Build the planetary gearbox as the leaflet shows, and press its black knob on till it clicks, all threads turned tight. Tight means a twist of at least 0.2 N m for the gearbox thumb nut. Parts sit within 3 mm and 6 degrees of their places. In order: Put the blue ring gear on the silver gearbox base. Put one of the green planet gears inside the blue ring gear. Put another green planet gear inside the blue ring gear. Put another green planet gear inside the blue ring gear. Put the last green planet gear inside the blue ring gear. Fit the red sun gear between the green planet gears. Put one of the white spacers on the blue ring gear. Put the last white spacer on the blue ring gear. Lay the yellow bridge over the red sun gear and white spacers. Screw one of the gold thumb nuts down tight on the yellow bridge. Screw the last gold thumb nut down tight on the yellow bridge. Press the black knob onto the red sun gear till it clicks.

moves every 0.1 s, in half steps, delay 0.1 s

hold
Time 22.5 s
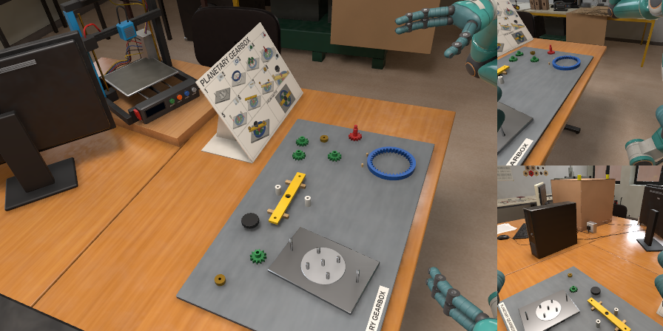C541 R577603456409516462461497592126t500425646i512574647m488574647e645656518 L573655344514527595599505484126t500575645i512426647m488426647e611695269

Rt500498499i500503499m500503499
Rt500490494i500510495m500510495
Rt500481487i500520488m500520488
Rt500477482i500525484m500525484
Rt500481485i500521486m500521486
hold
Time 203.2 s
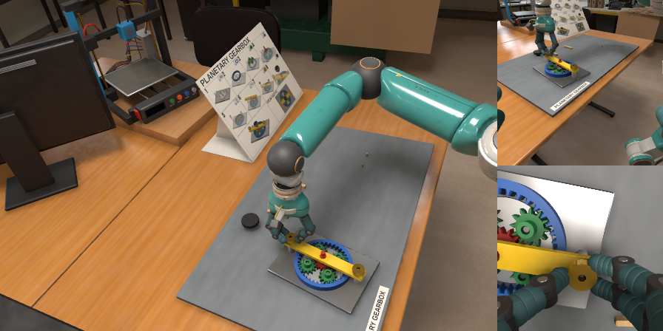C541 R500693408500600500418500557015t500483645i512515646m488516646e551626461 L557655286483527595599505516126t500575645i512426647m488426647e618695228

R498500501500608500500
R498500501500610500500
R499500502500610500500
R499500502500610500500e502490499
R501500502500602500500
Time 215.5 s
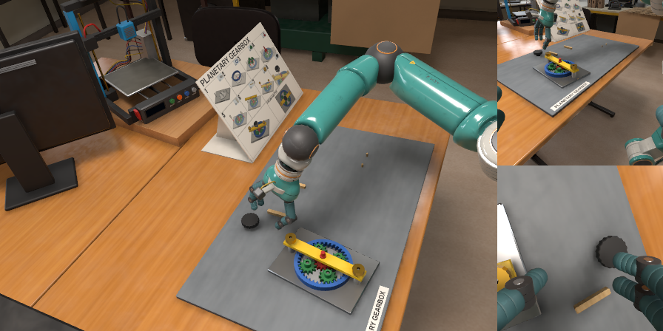C541 R486688423461592510440467572056t500463645i512536647m488536646e562621468 L557655286483527595599505516126t500575645i512426647m488426647e618695228

R461532546
R468530535
R479522522
R490512511
hold
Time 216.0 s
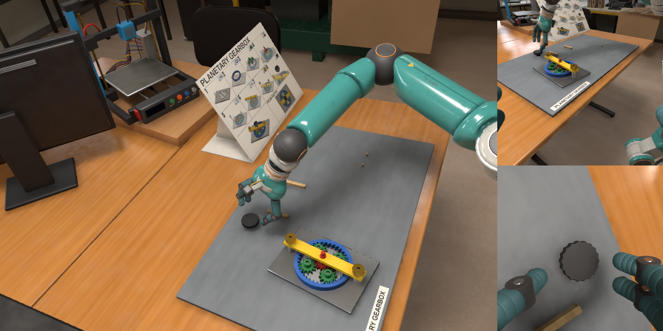C541 R479694431459590510441465572056t500463645i512536647m488536646e562623469 L557655286483527595599505516126t500575645i512426647m488426647e618695228

hold
R498502501500500494500
R494506502498500486500
R490508503494500477500
R489510505492500471500
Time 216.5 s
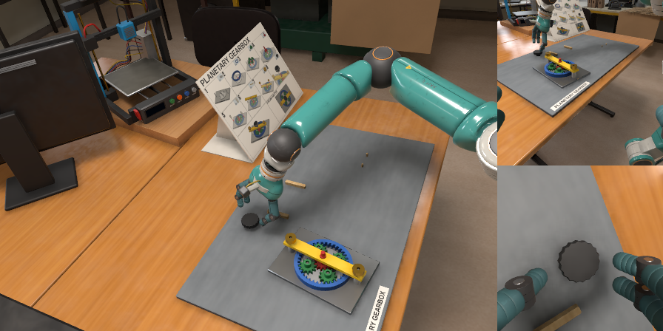C541 R478695432467594509438472573056t500463645i512536647m488536646e558625467 L557655286483527595599505516126t500575645i512426647m488426647e618695228

R487512506491500467500e459516472
R486512504491500465500
R488510503494498469500
R492512502495498474500
R494514502495500483500
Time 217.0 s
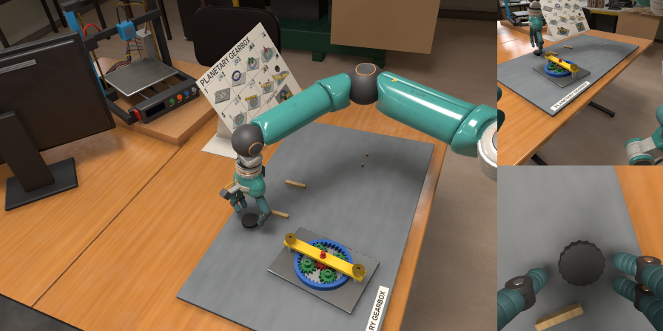C541 R476698433496600501432496573056t500463645i512536647m488536646e547630459 L557655286483527595599505516126t500575645i512426647m488426647e618695228

R494518502497500490500
R497522503499500496500
R499524502
hold
R500506500
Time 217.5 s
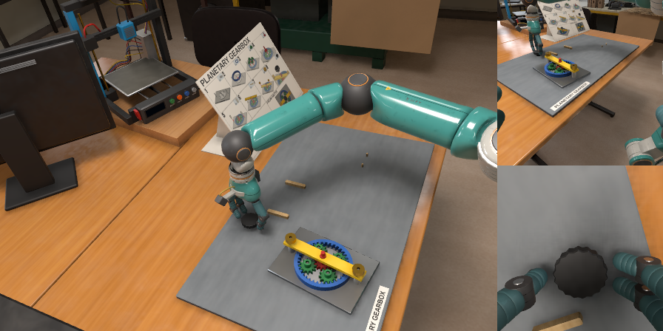C541 R475703433500600500432500574056t500463645i512536647m488536646e545634457 L557655286483527595599505516126t500575645i512426647m488426647e618695228

hold
R500500500
Rt500504500i500495500m500496500
Rt500505500m500495500
Rt500505500i500495500
Rt500505500i500494500m500495500
Rt500505500i500494500m500495500
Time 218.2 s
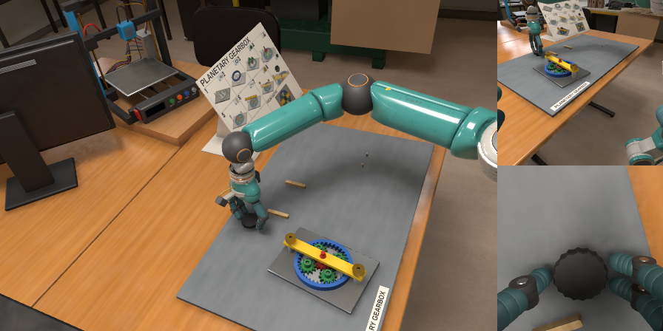C541 R475703433500600500432500574047t500467646i512531647m488532646e545634457 L557655286483527595599505516126t500575645i512426647m488426647e618695228

Rt500505500i500494500m500495500
Rt500505500i500494500m500495500
Rt500500499i500499500m500495500
Rm500499500
Rt500511497i500491497m500494498
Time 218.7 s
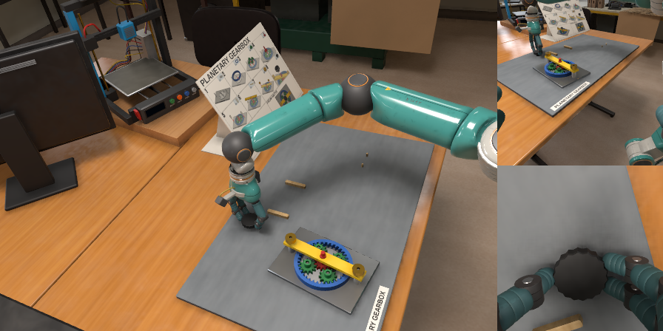C541 R475703433500600500432500574040t500470645i512527647m488526647e545634457 L557655286483527595599505516126t500575645i512426647m488426647e618695228

Rt500521494i500484495m500488496
Rt500521494m500487496
R500498500
R500482500i500484495m500487496
R500460500
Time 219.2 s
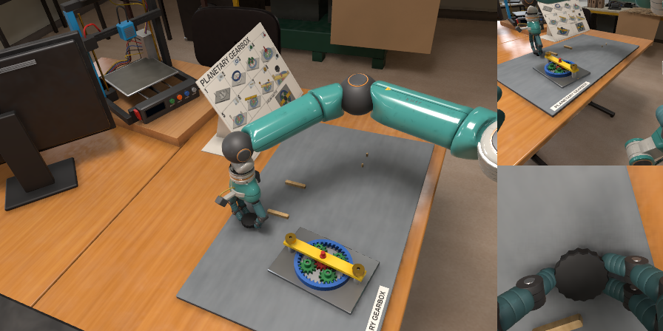C541 R475702433500600500432500574036t500473645i512526647m488526646e545633457 L557655286483527595599505516126t500575645i512426647m488426647e618695228

R501434498t500520494i500483495m500486496
R510420491t500520493
R532428473t500521493m500485496
R555448450i500482495
R570470438
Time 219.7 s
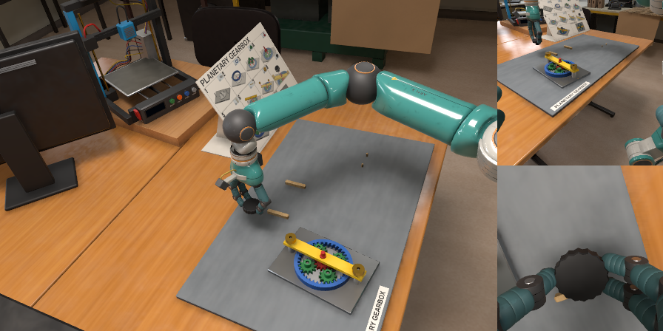C541 R482685427500600500432500574036t500473645i512526647m488525646e549626460 L557655286483527595599505516126t500575645i512426647m488426647e618695228

R577488432t500523492i500481494m500483495
R578500429t500525490i500479493m500481494e518484512
R578502429e512484507
R578500429
R576500430
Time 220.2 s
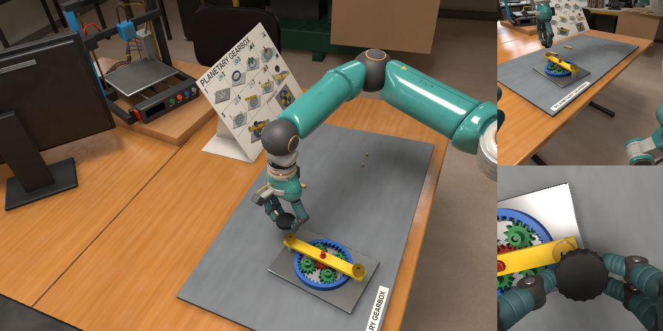C541 R503684408500600500432500574035t500473645i512526647m488525646e553622463 L557655286483527595599505516126t500575645i512426647m488426647e618695228

R570502436
R560504447
R543508461
R525512477
R511508489
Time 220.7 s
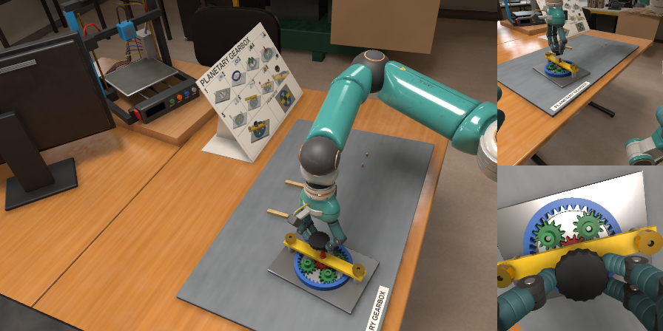C541 R516685396500600500432500574035t500473645i512526647m488525646e552623461 L557655286483527595599505516126t500575645i512426647m488426647e618695228

hold
R500500500
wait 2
R500504500502500501500
R502510499
R501512498502500501500
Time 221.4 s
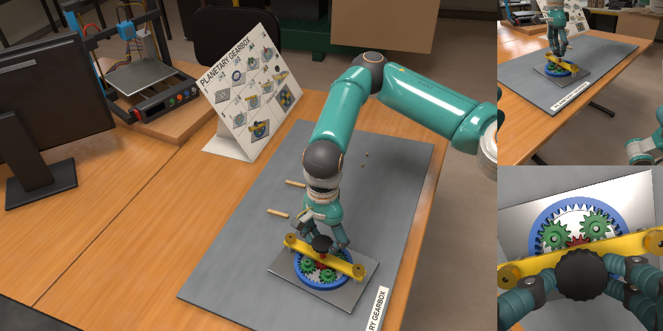C541 R517686395500600501432499574035t500473645i512526647m488525646e551624461 L557655286483527595599505516126t500575645i512426647m488426647e618695228

R500510500
R500510500
R500510500
R500510500
R500508500
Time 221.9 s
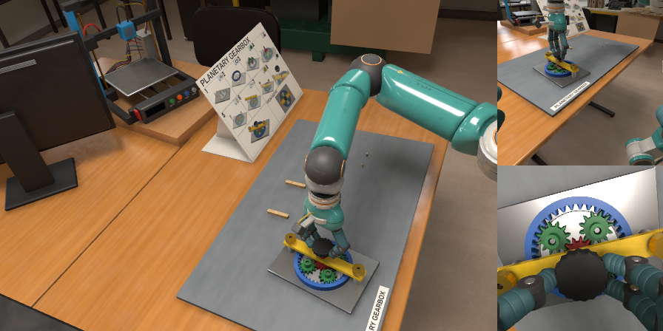C541 R517689395499600502432498574035t500473645i512526647m488525646e551625461 L557655286483527595599505516126t500575645i512426647m488426647e618695228

R500508500
R500508500
R500506500
hold
hold
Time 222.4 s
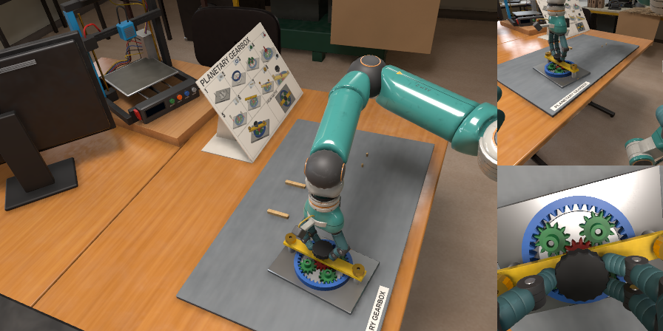C541 R517691395499600502432498574035t500474645i512526647m488526646e550625461 L557655286483527595599505516126t500575645i512426647m488426647e618695228

R500506500
R500510500
R500514500
R500520500
R500524500
R501528502
R500530500
R500532500
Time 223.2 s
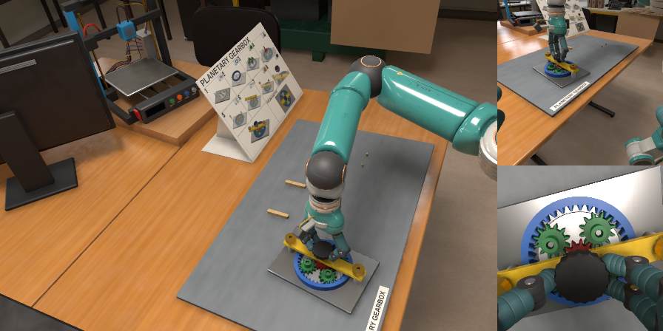C541 R517691395498600501432498574035t500474644i512525646m488525645e550626461 L557655286483527595599506516126t500575645i512426647m488426647e618695228

hold
hold
R501524502
R501516502
R500510500
R500504500499500498500
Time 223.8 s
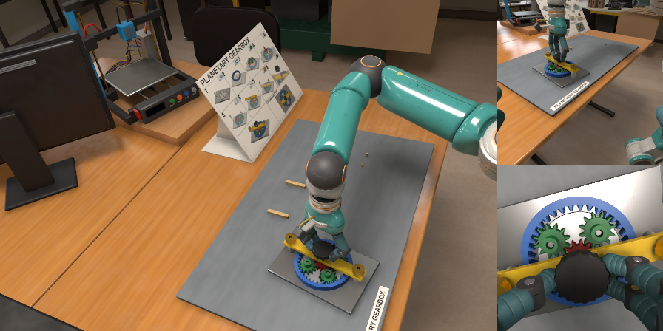C541 R517691395499600502432498574035t500474644i512526646m488526645e550626461 L557655286483527595599505516126t500575645i512426647m488426647e618695228

R500502500
R500502500
R500502500
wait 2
Rt500513497i500489498m500490498
R500502500500498500500t500501500i500499500m500499500
Rt500499500i500501500m500501500
Rt500498500i500503500m500503500
R500502500t500497500i500504500m500504500
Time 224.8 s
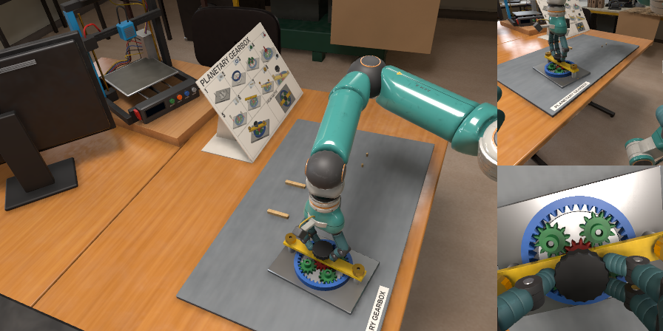C541 R517691395499600502432498573039t500471644i512528646m488528646e551626461 L557655286483527595599505516126t500575645i512426647m488426647e618695228

Rt500492500i500509500m500509500
R500498500t500482500i500517500m500517500
R500492500t500485501i500515500
R500478500
R499464498
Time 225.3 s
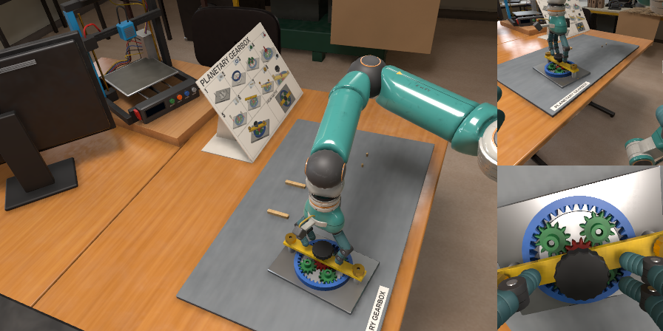C541 R517689395499600501432498573072t500455645i512544647m488544646e551625461 L557655286483527595599505516126t500575645i512426647m488426647e618695228

R499446490
R498434478499500502500t500499500m500501501e490478486
R499438467495500514500
R501448458492500525500
R502452448489500530500
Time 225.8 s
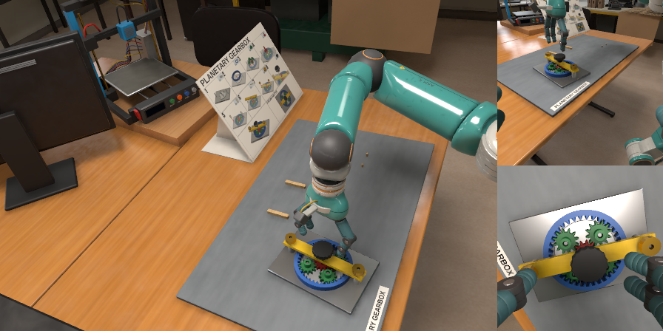C541 R517674388489599498432494573075t500454645i512545647m488546647e550620459 L557655286483527595599505516126t500575645i512426647m488426647e618695228

R500454440487500530500
R501458442489500528500
R501464450490500523500
R501474465492500517500
R500482477495500512500
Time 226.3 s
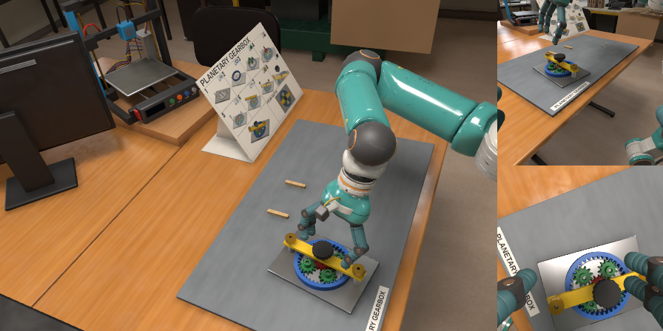C541 R516664375466594489435485574075t500454645i512545647m488546647e545619454 L557655286483527595599505516126t500575645i512426647m488426647e618695228

R501492487
hold
hold
hold
hold
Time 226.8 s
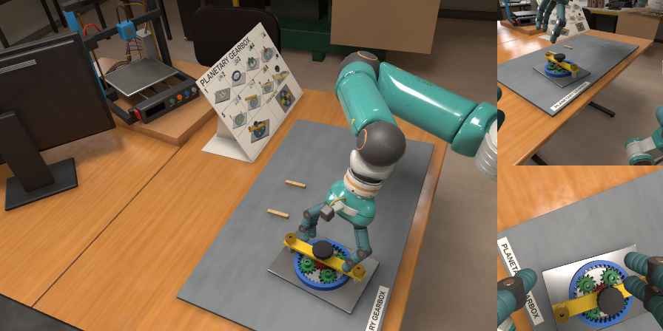C541 R516663373464593489435484574075t500454645i512545647m488546647e544618453 L557655286483527595599505516126t500575645i512426647m488426647e618695228

hold
hold
hold
hold
hold
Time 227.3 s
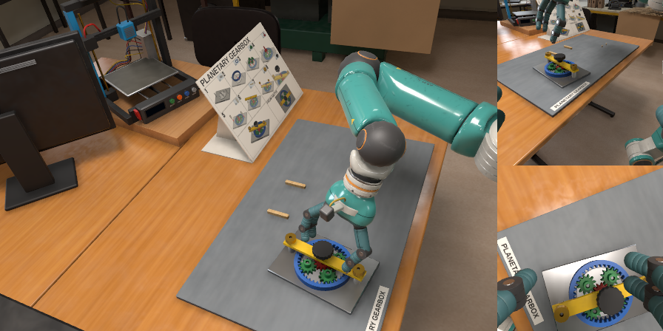C541 R516663373464593489435484574075t500454645i512545647m488546647e544618453 L557655286483527595599505516126t500575645i512426647m488426647e618695228

done
